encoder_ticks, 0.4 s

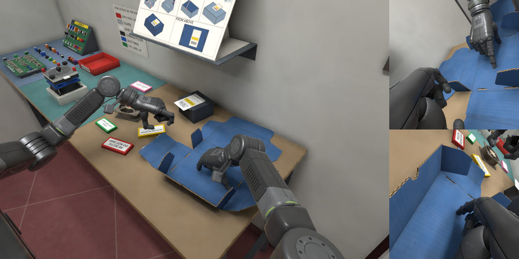R joints 78 25 -85 73 101 -54 -50, 543 -27 12, 7 1 -100, 6 100 2, 73, tips 15 -15 122, 15 104 124, 6 44 74, -10 40 66, -22 39 60. L joints 44 36 -20 92 75 -74 -32, 556 201 104, 15 -21 -97, -56 79 -26, 30, tips 16 -16 107, 16 -78 108, 6 -43 75, -10 -41 66, -22 -39 59. Torso joints 251. Base. Camera 121 -313 643, 59 49 -64, 62 -79 -3
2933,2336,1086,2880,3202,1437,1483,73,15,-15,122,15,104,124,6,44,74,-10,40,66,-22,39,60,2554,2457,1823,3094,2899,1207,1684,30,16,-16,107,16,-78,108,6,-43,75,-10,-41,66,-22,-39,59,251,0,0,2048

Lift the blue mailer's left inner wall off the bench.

2917,2330,1077,2864,3198,1440,1470,58,15,-1,126,16,91,127,6,44,74,-10,40,66,-21,39,60,2462,2454,1850,3005,2918,1268,1530,30,16,-16,107,16,-78,108,6,-43,75,-10,-41,65,-21,-39,59,250,0,0,2048
